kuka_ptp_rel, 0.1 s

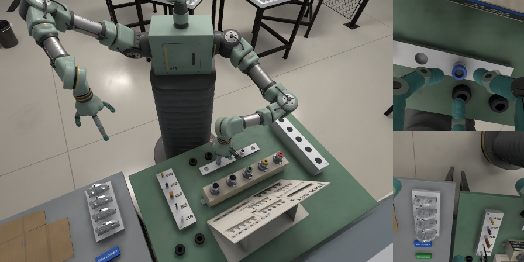R joints -25 134 20 118 -79 75 107, 397 -337 318, 0 0 -100, 0 100 0, 142, tips 0 -82 147, 71 41 147, -71 41 147. L joints 67 40 -82 114 -145 111 15, 432 172 86, 0 0 -100, 93 -37 0, 42, tips 0 29 147, 25 -14 146, -25 -15 146. Torso joints 416. Base. Camera 980 32 1044, -59 2 -80, 3 100 1

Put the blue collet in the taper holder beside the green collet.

L: PTP_REL {A1 -0.11, A2 -0.08, A3 -0.17, A4 -0.02, A5 -0.15, A6 -0.07, A7 0.16}
L: GRIP(42.1)
